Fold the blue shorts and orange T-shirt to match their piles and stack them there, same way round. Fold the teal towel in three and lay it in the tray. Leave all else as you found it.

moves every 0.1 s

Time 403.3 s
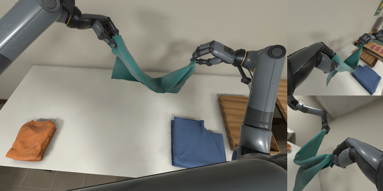C557 R555601364434569530437428528000t519545621i525561626m506555624r487551621e580614266 L474579363551580469453495412000t516457621i524444624m506445623r487448621e392564282 E491556

R496516500 L497492504507496508500
R495515500 L496492503508495507500r500501500
R494515500 L497492503508494507500
R494515500499500499500 L497493503507494506500
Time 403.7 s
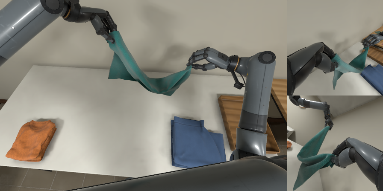C557 R553608364435570530437428529000t519545621i525561626m506555624r487551621e578615264 L472576365544587480460500409000t516457621i524444624m506445623r487448621e390560281 E491556

R495514500499501499500 L497494503507494506500
R494514501 L497494504508494506500
R493514500500500499500 L497493504508495506500
R493513500 L498493503508495506500
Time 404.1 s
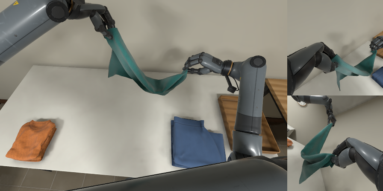C557 R550615364436571530436429530000t519545621i525561626m506555624r487551621e576616262 L470573368536593496468508405000t516457621i524444624m506445623r487449621e389558280 E491556

R493513500500501499500 L498494503507494506500e497493498
R493513500 L497495503507494506500
R493512500 L497494503507495506500
R493511500499500499500 L498495503507495506500
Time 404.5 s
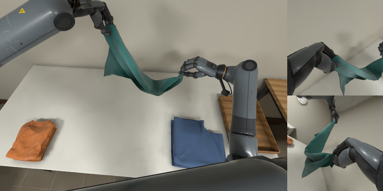C557 R547621365437571531436430531000t519545621i525561626m506555624r487551621e574617261 L469570370527596509475516404000t516457621i524444624m506444623r487449621e388556279 E491556

R492511501 L498494503507495506500
R492511501 L498495503507495505500
R492510501500501499500 L498496503507495505500
R491509500 L498496502507495506500
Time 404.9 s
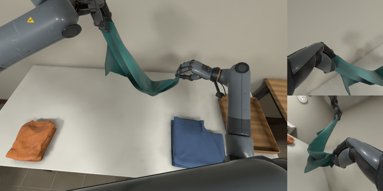C557 R544626365438572530435431532000t519545621i525561626m506555624r487551621e572618260 L468568372518596522481525405000t516457621i524444624m506444623r487449621e388556280 E491556

R491509500 L498495502507495506500
R492509500 L499495503507495505500
R492508501500500499500 L499496503506495505500
R492508501 L499497503506495505500
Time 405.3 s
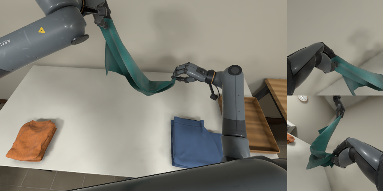C557 R540630365439573530434432532000t519545621i525561626m506555624r487551621e570618260 L467566373508594532486533407000t516457621i524444624m506444623r487449621e389556281 E491556

R492507500500501499500e500501498 L498496503507495505500
R491506500e504500497 L498496503506495505500
R491505500e505500498 L499497502506495505500
R492506500 L499497502506496505500
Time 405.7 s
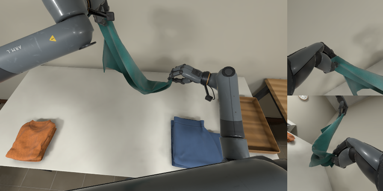C557 R537632366440574531434432532000t519545621i525561626m506555624r487551621e571618259 L466564375499591541490540409000t516457621i524444624m506444624r487449621e391556283 E491556

R492506500499500499500 L499497503506496505500
R492505501 L499497503506495505500
R492504501 L499498502505496504500
R495502500 L499498501503498502500t506473486
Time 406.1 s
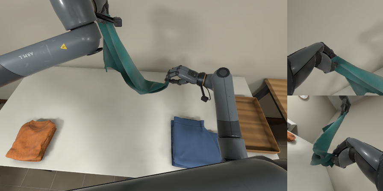C557 R533635366440574530433433533000t519545621i525561626m506555624r487551621e570618259 L465563376490587549493548413000t516457621i524444624m506444624r487449621e392557284 E491556

hold
Li499517492
hold
hold
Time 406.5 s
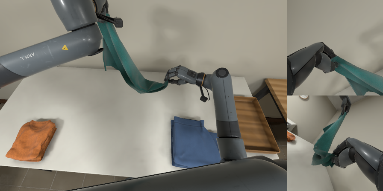C557 R532635366440574530433433533000t519545621i525561626m506555624r487551621e570618259 L465563377488586550493549413000t516457621i524444624m506444624r487449621e393557285 E491556

hold
hold
hold
hold
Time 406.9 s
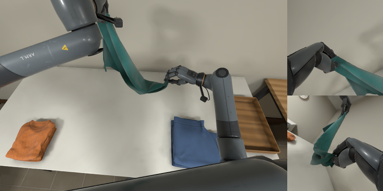C557 R532635366440574530433433533000t519545621i525561626m506555624r487551621e570618259 L465563376488586550493549413000t516457621i524444624m506444624r487449621e393557284 E491556

hold
hold
hold
hold
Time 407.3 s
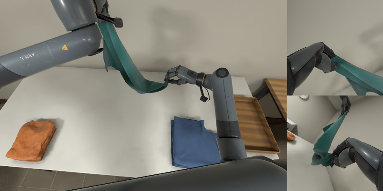C557 R532635366440574530433433533000t519545621i525561626m506555624r487551621e570618259 L465563376488586550493549413000t516457621i524444624m506444624r487449621e393557284 E491556

hold
hold
hold
hold
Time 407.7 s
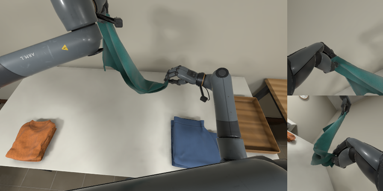C557 R532635366440574530433433533000t519545621i525561626m506555624r487551621e570618259 L465563376488586550493549413000t516457621i524444624m506444624r487449621e393557284 E491556

hold
hold
hold
hold
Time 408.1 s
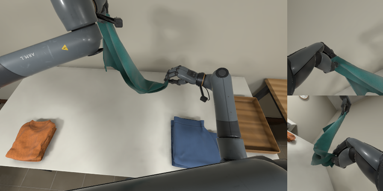C557 R532635366440574530433433533000t519545621i525561626m506555624r487551621e570618259 L465563376488586550493549413000t516457621i524444624m506444624r487449621e393557284 E491556

hold
hold
hold
hold
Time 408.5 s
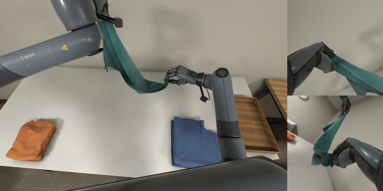C557 R532635366440574530433433533000t519545621i525561626m506555624r487551621e570618259 L465563376488586550493549413000t516457621i524444624m506444624r487449621e393557284 E491556

hold
hold
hold
hold
hold
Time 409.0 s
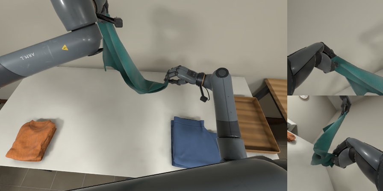C557 R532635366440574530433433533000t519545621i525561626m506555624r487551621e570618259 L465563376488586550493549413000t516457621i524444624m506444624r487449621e393557284 E491556

hold
hold
hold
hold
hold
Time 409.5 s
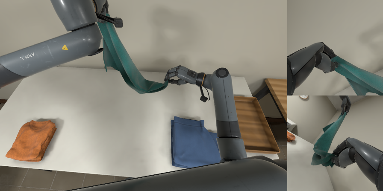C557 R532635366440574530433433533000t519545621i525561626m506555624r487551621e570618259 L465563376488586550493549413000t516457621i524444624m506444624r487449621e393557284 E491556

R493505501
R487510502499501499500e501499500
R483512503499501498500e506498500 L500500500
R483513502499500498500e502499502
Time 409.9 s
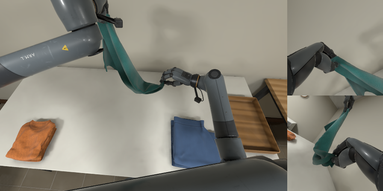C557 R528639367441575530433434534000t519545621i525561626m506555624r487551621e570618259 L465563377488586550493549413000t516457621i524444624m506444624r487449621e393557284 E491556

R482514502499500498500e495501503
R481514503499500498500
R479514503499500498500
R479515503499501498500e497500504
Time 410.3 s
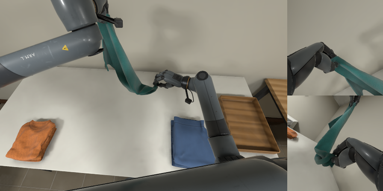C557 R518646368444578528431437535000t519545621i525561626m506555624r487551621e567618261 L465563377488586550493549413000t516457621i524444624m506444624r487449621e393557284 E491556

R479516503499501498500e503499505
R480516503499500497500e499499506
R480514503e494499507
R480514503500500498500e497499507
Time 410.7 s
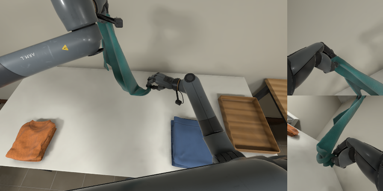C557 R509653370446580527429440536000t519545621i525561626m506555624r487551621e566618264 L465563377488586550493549413000t516457621i524444624m506444624r487449621e393557284 E491556

R481514502499501498500e501498508
R482513502499501498500e498498508
R484512502
R486511502499500499500
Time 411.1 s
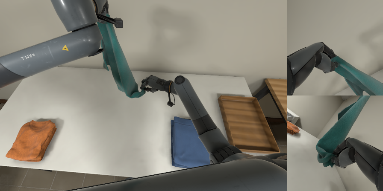C557 R502660371448581527428442537000t519545621i525561626m506555624r487551621e565617267 L465563377488586550493549413000t516457621i524444624m506444624r487449621e393557284 E491556

R491506501
R497501500500500499500
hold
hold
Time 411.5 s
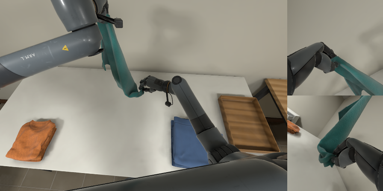C557 R500660371449582526427443538000t519545621i525561626m506555624r487551621e564617268 L465563377488586550493549413000t516457621i524444624m506444624r487449621e393557284 E491556

hold
Rt503525487i498475490
Rt501516493i498481493m500494497r500502500
Rt499501499i499491496m500500499r499506500
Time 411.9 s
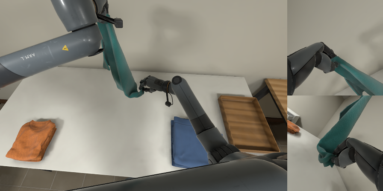C557 R500660371449582526427443538000t518544621i525561626m506555624r487552621e564617268 L465563377488586550493549413000t516457621i524444624m506444624r487449621e393557284 E491556

Rt498491502i500497498m500503500r499508500
Rt498489502m500504500
Rt499491502
Rt499491501i500502499m500504500r500504500
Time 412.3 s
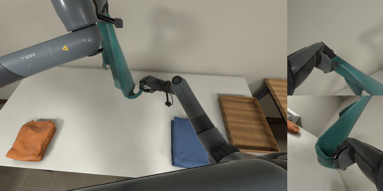C557 R500660371449582526427443538009t517533623i525559624m506559624r486559621e564617268 L465563377488586550493549413000t516457621i524444624m506444624r487449621e393557284 E491556

Rt500495500i500505500m500505500r500505500
hold
Rt501500500
R501500500t500497500i500504500m500504500r500504500
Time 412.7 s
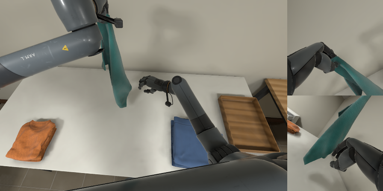C557 R500660371449582526427443538018t517529623i525564624m506564624r486564621e564617268 L465563377488586550493549413000t516457621i524444624m506444624r487449621e393557284 E491556

Ri500504500r500504500
Rt500497500
hold
hold
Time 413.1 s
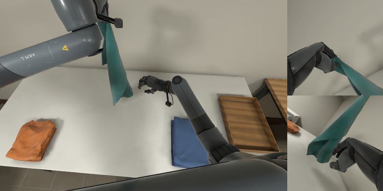C557 R500660371449582526427443538024t517526623i525567624m506567624r486567621e564617268 L465563377488586550493549413000t516457621i524444624m506444624r487449621e393557284 E491556

hold
hold
R505493496500500501500t500498500i500502500m500502500r500502500
R511486493501500502500t500497500i500503500m500503500r500503500
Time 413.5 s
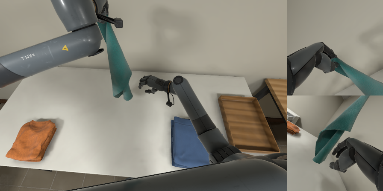C557 R502658370449582526428442538026t517525623i525568624m506568624r485568621e565617267 L465563376488586550493549413000t516457621i524444624m506444624r487449621e393557284 E491556

R515483491501500502500t500496500i500504500m500504500r500504500
R516481490501500502500
R517480490501500502500t500495500i500505500m500505500r500505500
R517480490501499503500t500497500i500503500m500503500r500503500
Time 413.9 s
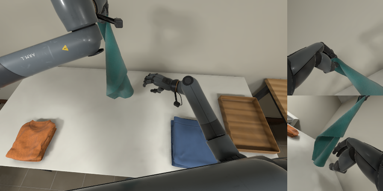C557 R509650366446579528429439536036t517521623i526573624m506573624r485573621e570618261 L465563377488586550493549413000t516457621i524444624m506444624r487449621e393557285 E491556

R517479489501499503500t500494500i500505500m500505500r500505500
R517478489501500502500t500497500i500502500m500502500r500502500
R517479489501500502500t500494500i501506500m500506500r499506500
R517479490501500503500t500498500i500502500m500502500r500503500
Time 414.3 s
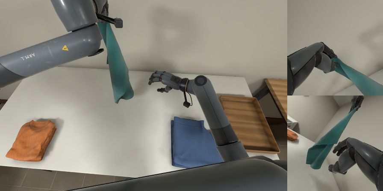C557 R516640361443577529431436535047t517515623i526578624m506579624r485579621e575618255 L465563377488586550493549413000t516457621i524444624m506444624r487449621e393557284 E491556

R516480490501500503500t500494500i501506500m500506500r499506500
R515481490501499502500t500498500i500502500m500502500r500502500
R514483492501499502500t500494500i500505500m500505500r500505500
R512485493501500502500
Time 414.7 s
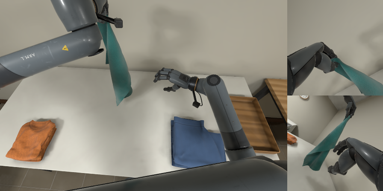C557 R523632357441575530433433534056t516511623i527583624m506583624r484583621e579617250 L465563377488586550493549413000t516457621i524444624m506444624r487449621e393557284 E491556

R508491495
hold
R500500500
hold
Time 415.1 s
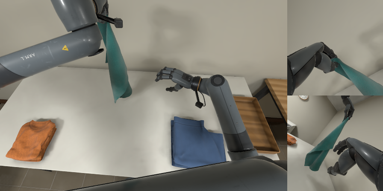C557 R524630356440574531434433534059t516508623i527584624m506585624r484585621e580616249 L465563377488586550493549413000t516457621i524444624m506444624r487449621e393557284 E491556

hold
hold
hold
hold
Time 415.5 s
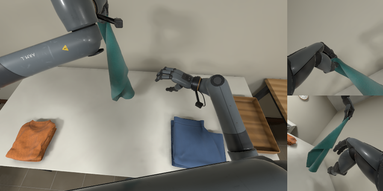C557 R524630356440574531434433534059t516508623i527584624m506585624r484585621e580616249 L465563377488586550493549413000t516457621i524444624m506444624r487449621e393557284 E491556

hold
hold
hold
hold
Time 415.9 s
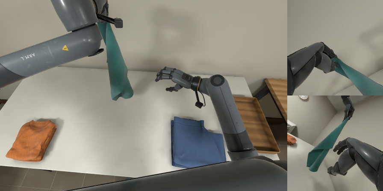C557 R524630356440574531434433534059t516508623i527584624m506585624r484585621e580616249 L465563377488586550493549413000t516457621i524444624m506444624r487449621e393557284 E491556

hold
hold
hold
hold
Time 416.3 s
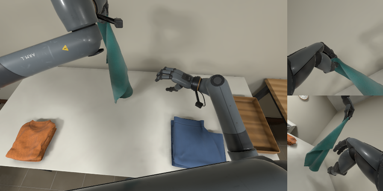C557 R524630356440574531434433534059t516508623i527584624m506585624r484585621e580616249 L465563377488586550493549413000t516457621i524444624m506444624r487449621e393557284 E491556

hold
hold
hold
hold
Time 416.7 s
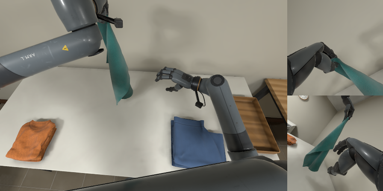C557 R524630356440574531434433534059t516508623i527584624m506585624r484585621e580616249 L465563377488586550493549413000t516457621i524444624m506444624r487449621e393557284 E491556

hold
hold
hold
hold
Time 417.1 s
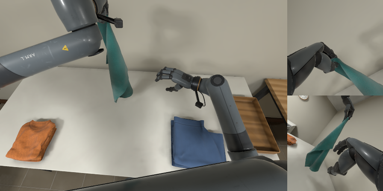C557 R524630356440574531434433534059t516508623i527584624m506585624r484585621e580616249 L465563377488586550493549413000t516457621i524444624m506444624r487449621e393557284 E491556

hold
hold
hold
hold
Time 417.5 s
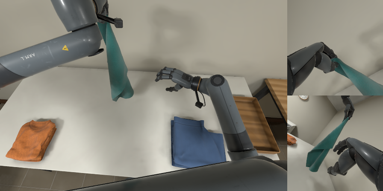C557 R524630356440574531434433534059t516508623i527584624m506585624r484585621e580616249 L465563377488586550493549413000t516457621i524444624m506444624r487449621e393557284 E491556

hold
hold
hold
hold
